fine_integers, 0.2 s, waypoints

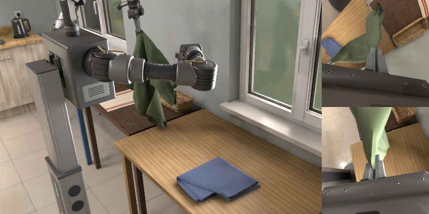R 493 -97 1176, 9 68 -73, 99 -11 2, 3. L 503 234 1400, 6 -4 -100, 77 64 2, 3. Base. Camera -437 -1485 1836, 47 77 -43, 83 -55 -8
49304,-9659,117607,-18833,-17070,-7677,322,50253,23369,139974,13045,27791,-187,307,0,0,0

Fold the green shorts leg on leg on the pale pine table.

48718,-11975,121279,-19131,-18016,-6415,470,49514,23121,139060,14668,27119,-16,0,2,0,5
